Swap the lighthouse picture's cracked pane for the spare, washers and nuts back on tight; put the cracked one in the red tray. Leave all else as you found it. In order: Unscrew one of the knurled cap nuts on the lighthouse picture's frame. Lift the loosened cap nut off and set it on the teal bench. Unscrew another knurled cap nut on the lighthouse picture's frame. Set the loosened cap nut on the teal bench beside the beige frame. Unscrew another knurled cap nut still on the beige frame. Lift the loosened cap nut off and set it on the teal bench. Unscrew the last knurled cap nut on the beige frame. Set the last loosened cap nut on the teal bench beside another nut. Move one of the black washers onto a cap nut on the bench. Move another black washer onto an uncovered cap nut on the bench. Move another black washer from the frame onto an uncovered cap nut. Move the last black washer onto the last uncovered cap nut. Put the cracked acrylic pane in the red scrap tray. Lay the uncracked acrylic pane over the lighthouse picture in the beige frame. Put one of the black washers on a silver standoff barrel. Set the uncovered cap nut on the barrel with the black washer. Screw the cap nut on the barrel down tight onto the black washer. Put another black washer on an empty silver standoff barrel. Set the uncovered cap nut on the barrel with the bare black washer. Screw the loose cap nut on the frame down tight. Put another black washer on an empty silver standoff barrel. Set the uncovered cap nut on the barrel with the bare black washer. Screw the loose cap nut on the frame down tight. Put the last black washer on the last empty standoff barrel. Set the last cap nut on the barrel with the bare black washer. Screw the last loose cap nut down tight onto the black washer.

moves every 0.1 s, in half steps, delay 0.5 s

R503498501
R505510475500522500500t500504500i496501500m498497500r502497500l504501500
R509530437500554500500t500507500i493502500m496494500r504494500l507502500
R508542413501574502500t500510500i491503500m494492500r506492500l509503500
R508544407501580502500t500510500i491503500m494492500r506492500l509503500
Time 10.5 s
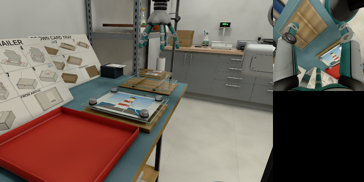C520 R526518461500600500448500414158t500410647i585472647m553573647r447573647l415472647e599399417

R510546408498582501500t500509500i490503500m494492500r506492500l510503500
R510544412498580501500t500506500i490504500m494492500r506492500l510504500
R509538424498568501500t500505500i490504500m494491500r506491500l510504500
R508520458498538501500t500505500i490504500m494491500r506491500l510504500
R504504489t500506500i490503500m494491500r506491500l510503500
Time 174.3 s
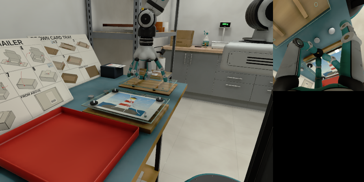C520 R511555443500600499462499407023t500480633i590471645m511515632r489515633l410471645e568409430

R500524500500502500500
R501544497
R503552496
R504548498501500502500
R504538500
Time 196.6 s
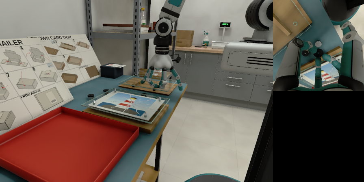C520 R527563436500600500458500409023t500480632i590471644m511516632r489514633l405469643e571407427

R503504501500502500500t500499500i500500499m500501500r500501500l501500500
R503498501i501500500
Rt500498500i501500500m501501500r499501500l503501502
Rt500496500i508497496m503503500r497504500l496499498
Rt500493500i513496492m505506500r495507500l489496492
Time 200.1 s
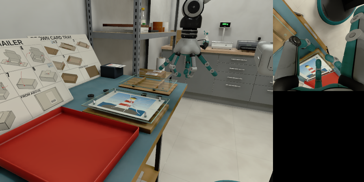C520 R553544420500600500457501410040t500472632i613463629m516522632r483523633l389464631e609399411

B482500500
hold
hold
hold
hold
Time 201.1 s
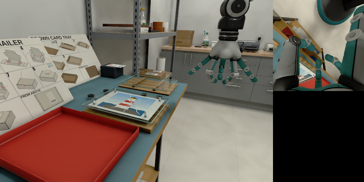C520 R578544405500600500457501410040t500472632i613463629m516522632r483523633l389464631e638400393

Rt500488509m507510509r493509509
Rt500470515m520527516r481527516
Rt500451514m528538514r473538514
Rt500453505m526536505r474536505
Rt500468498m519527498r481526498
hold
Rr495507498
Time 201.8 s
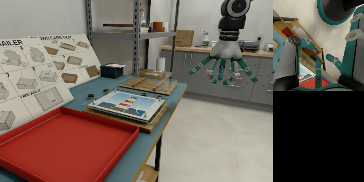C520 R579544404500600500457501410053t500465638i613463629m520528638r480528638l389464631e638400393

hold
Rt500499500
R488498495500476500500t500510500m498497500r502497500
R466498485500434500500t500514500m496494500r504494500
R449498478500406500500t500512500m494491500r506492500
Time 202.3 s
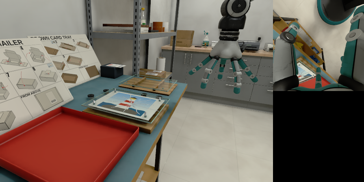C520 R579544404500600500457501410158t500411646i613463629m552572647r449571647l389464631e638400393

R445500473500396500500t500508500m494491500r506491500
R444498472501396502500t500505500m494491500r506491500
R439498472502396504500t500505500m494492500r506491500
R431498467509402509500t500504500m493491500r507491500
R419498462516410519500t500505500m493491500r507491500
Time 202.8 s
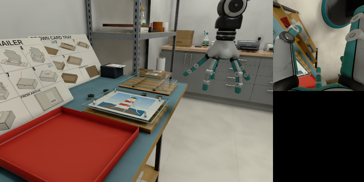C520 R573544402500600501489501401148t500422647i613463629m549568647r451568647l389464631e636400393

R421498461519432524500t500506500m493491500r507491500
R438498468517466525500t500507500m493491500r507491500
R450498475513488527500t500508500m493491500r507491500
R454498478512494530500t500508500m493490500r507491500
R464498480510494524500t500508500m493490500r507490500
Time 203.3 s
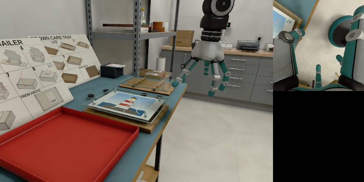C520 R555544394494600505575507434120t500430647i613463629m539554647r460554647l389464631e626405390

R483498488504498513500t500508500m493490500r507490500
R496498497t500509500m493490500r507490500
Rt500510500m493490500r507490500
Rt500511500m493490500r507490500
Rt500511500m493490500r507490500
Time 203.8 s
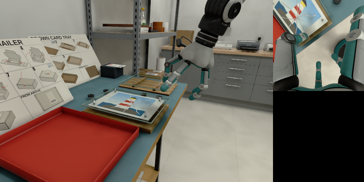C520 R537544386469594515585534459090t500441647i613463629m529541647r471541647l389464631e622407384

Rt500511500m493491500r507490500
Rt500511500m493491500r507490500
Rt500511500m496495500r504495500e504504500
R503496501t500511500m496495499r504495499
Rt500511500m497496499e509508500
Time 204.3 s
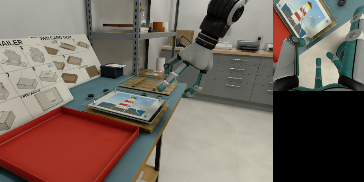C520 R536544385466593516583538460056t500456647i613463629m519526647r481526647l389464631e622407382

Rt500511500e512510501
Rt500502499m498497499r502496499l499500499e513514500
Rt500501500m500499500r500499500e516514501
Rt500501500m501500500l498499498e516516501
Rt500506498i499500501m499498499r502498499l499499499e519518502
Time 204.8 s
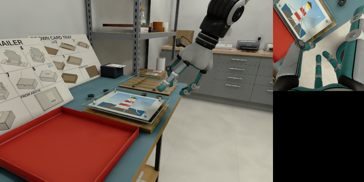C520 R536544385466593516583538460028t500474647i613463629m511516647r489516647l389464631e622408383

Rt500501500i500500499m500500501r500501501l498499498e521520501
R503496501t500501500m500501500r501500500e521522503
Rm501501501r499501501e523524502
Ri502499498l499500499e523526502
Ri502499498e523528502
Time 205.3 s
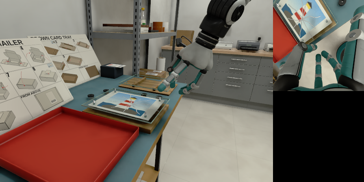C520 R536544385466593516583538460019t500481647i613463629m510513646r490513646l389464631e626411383

Re523530502
Ri504499496e523532502
Rl498499498e523532502
Re523532502
Re523532502
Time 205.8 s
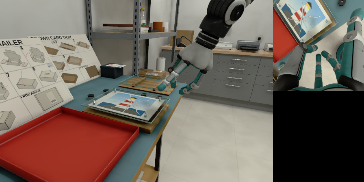C520 R536544385466593516583538460018t500483646i610464632m510514647r490513647l388464630e633418384

Re521534503
Re521534501
Re519534502
Re519534502
Re519536502
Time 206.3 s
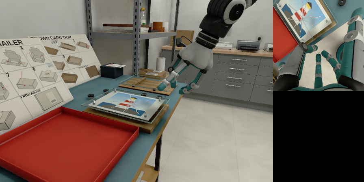C520 R536544385466593516583538460018t500483646i610464632m510514647r490513647l387463629e639426384

Re519538502
Re517538503
Re516538501
Re516538501
Re514538502
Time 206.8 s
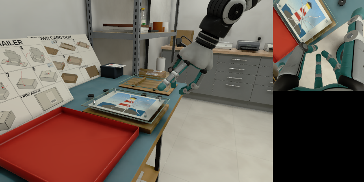C520 R536544385466593516583538460018t500483646i610464632m510514647r490513647l387463629e645435385

Re513538500
Re512538501
Re512538501
Re512538501
Re509536500
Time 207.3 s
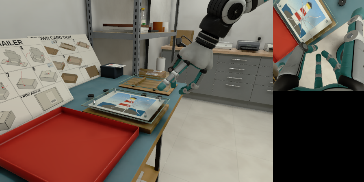C520 R536544385466593516583538460018t500483646i610464632m510514647r490513647l387463629e650446386

R503500501e507530501
Re504524500
Re503520501
Re503518501
R501500502e502516499
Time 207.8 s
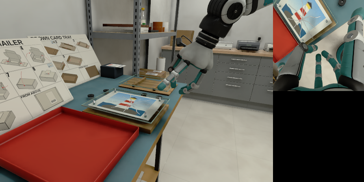C520 R536544385466593516583538460018t500483646i610464632m510514647r490513647l387463629e654456386

Re502512499
hold
hold
hold
hold
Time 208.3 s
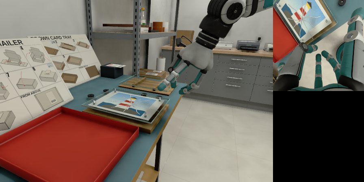C520 R536544385466593516583538460018t500483646i610464632m510514647r490513647l387463629e656463386

R501524502511500519500
R500550504520500537500
R499556503519500540500
R495550503515500535500
R493546504515498531500
R493544504513498527500
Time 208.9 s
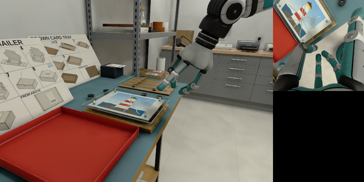C520 R535545385464592517582540460018t500483646i610464632m510514647r490513647l387463629e656464386

R491542504510500524500
R489540505509500522500
R489538505511500522500
R495524503508500516500
hold
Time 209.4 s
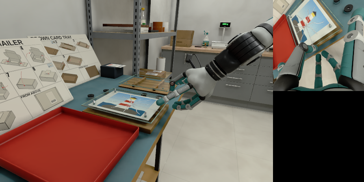C520 R533558387438572531565570469018t500483646i610464632m510514647r490513647l387463629e660464386

R501498502
hold
hold
hold
R490498507
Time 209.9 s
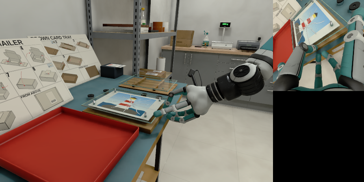C520 R530567387427558536552582475018t500483646i610464632m510514647r490513647l387463629e652465384

R477498513
R474498515
R479498512
R485498510
R490496507
R495490504
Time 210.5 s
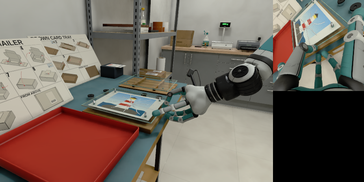C520 R528567388426557536552582475018t500483646i610464632m510514647r490513647l387463629e651465384

R499482503
R501478502
R501478502r500500499
R500480500m499499499
R498482501r500499499
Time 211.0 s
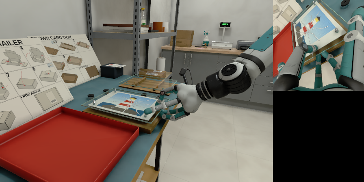C520 R523567391426557536552582475018t500483646i610464632m510514647r490513647l387463629e647466384

R497486504
hold
hold
hold
Rt500503501i502499498m500499500r500499500
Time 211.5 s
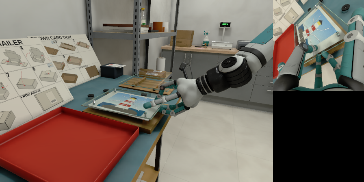C520 R523562391426557536552582475019t500483646i610464632m510515647r490515647l387463629e649465384

Rt500504500
Rt500505500
Rt500506500r500499500
Rt500505500
Rt500505500
Rt500505500
Rt500503498m498496498r503496498l501500500
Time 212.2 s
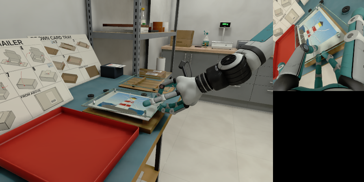C520 R522561391426557536552582475018t500485647i610464631m510515647r490515647l387463629e650465384

Rt500513490i500501500m492488492r508488492l503501502
Rt500523480i497501502m486479484r515479484l505502504
Rt500529474i495502504m483475478r518475478l505502504
Rt500526477i495501504r515476479l504502504
R503498501t500524478i496501503l503501502
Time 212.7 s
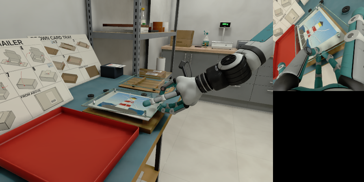C520 R522561391426557536552582475013t500493647i611464631m510515647r490515647l387463629e650465384

Rt500524479r514475480l502501501
Ri499500501m486475479l502501501
Rr514475479l505502503
Rl506502504
R503494501504500507500
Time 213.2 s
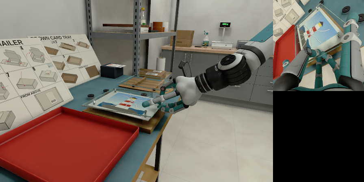C520 R522561392426557536552582475004t500498642i603467638m506512645r494512645l398467638e650465384

R503486501510500520500t500523480l505501502
R503480501514500529500
R503480501514500533500
R503482501514500533500i499501500m487475480r513476480l503501501
R503482501516500532500
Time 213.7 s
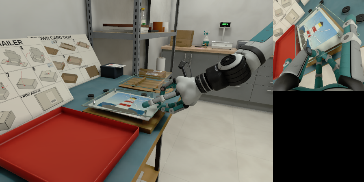C520 R522561392426556536551583476004t500498642i600467640m506512645r494512645l404469642e649465384

R501482502516500532500t500525478i498501501m488477481r512477481
R500484500516500532500i494502503
R500482500516500532500
R499482503516500532500t500527476i494502503r512478482
R501476502513500527500t500528475i495502503m489478482r511478482
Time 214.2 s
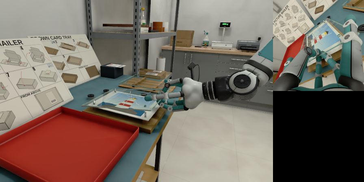C520 R522556392414529542526596487002t500497643i599468640m506510644r494510644l409470644e647466383

R501470502509500518500
R503464501503500512500
R503462501t500531473m490478483r510478483
R503458501501500502500
R501450502
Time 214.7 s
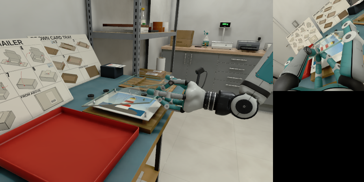C520 R521551392410498544498600501003t500494645i593470643m506509644r494509644l410471644e637469380

R503458501500500500500
R503478501
Rm491478483r509478483
hold
R503496501502500504500t500531472m492477483r508478484
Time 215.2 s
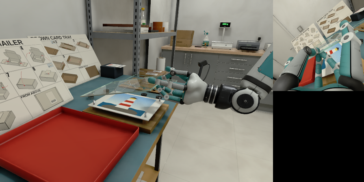C520 R521541392410492543493600503003t500493645i590471645m506509644r494509644l410471644e640468381

hold
hold
R478496473
R455494444501500502500m493477484r507477484
R447492432
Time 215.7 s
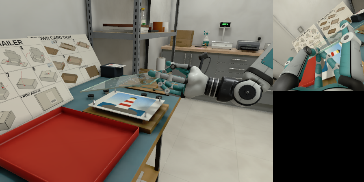C520 R521537392410493543494600503003t500493645i590471645m506509644r494509644l410471644e645467382

R450492433500498500500t500532471m494477484r506477484
R451492435
R448492434
R448492434
R450492433501498502500t500532470m495477484r505477485
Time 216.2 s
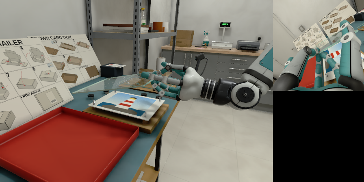C520 R514537384410493544494600503003t500493645i590471645m506509644r494509644l410471644e640468379

R451490435
R451490435500498500500
R450492433r504477485
R448492434
R448492434m496477485r503477485
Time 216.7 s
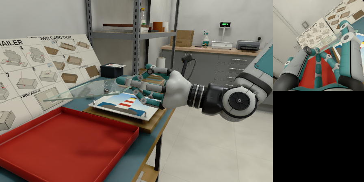C520 R499535366410494543495600503003t500493645i590471645m506509644r494509644l410471644e629474371

R455490440499498503500
R475492463
R494494487501498502500
Rm498477485r502477486
hold
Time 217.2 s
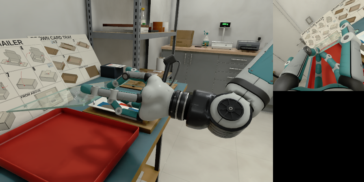C520 R484534347410496543497600502003t500493645i590471645m506509644r494509644l410471644e619482362

hold
Rt500533469m498477486r501477486
R501510502501500502500
R495534504499500498500
R494550505497500495500t500533468m499477486r500477487
